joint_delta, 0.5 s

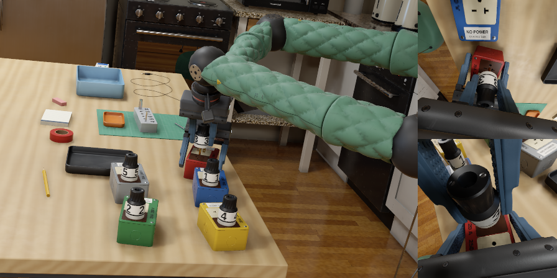R joints 87 46 -99 102 -85 35 -13, 845 -82 832, 30 64 -70, 90 -43 0, 82. L joints 88 21 -86 81 104 -81 -56, 851 -82 901, -15 -31 -94, 90 -43 0, 35. Torso joints 552. Camera 1356 1364 1442, -32 -89 -33, -95 29 14

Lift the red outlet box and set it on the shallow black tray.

R434565541529558416390500 L500500501500501499500491 T502
